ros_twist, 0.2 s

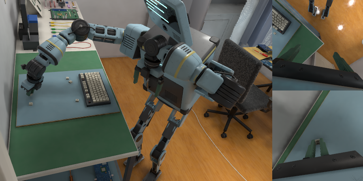R 608 -526 44, 10 -33 -94, -96 -28 0, 15. L 363 51 324, 0 0 -100, 0 100 0, 110. Base. Camera 1045 439 925, -66 -42 -63, -63 76 16

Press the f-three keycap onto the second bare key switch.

right_twist: {linear: {x: -0.140, y: 0.112, z: 0.092}, angular: {x: -0.02, y: 0.03, z: -0.61}}
right_gripper: {position: 0.000}
left_twist: {linear: {x: 0.000, y: 0.000, z: 0.000}, angular: {x: 0.00, y: 0.00, z: 0.00}}
left_gripper: {position: 0.110}
cmd_vel: {linear: {x: 0.000, y: 0.000}, angular: {z: 0.00}}
